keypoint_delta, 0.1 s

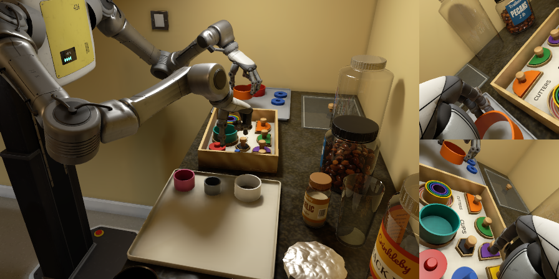R 66 475 892, 1 100 0, 76 -1 65, 56, tips 11 2 134, 16 100 135, 7 47 81, -11 43 72. L 125 464 1262, 0 100 0, -87 0 49, 72, tips 11 -5 134, 26 -92 136, 7 -94 135, -11 -46 61. Base. Camera 573, -1 48 88, 100 1 0

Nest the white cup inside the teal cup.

R510500448497500498505500502t500500500i500500500m500500500r500500500 L480500452515499497484500503t500494500i500502500m500504500r500500501 B500500500
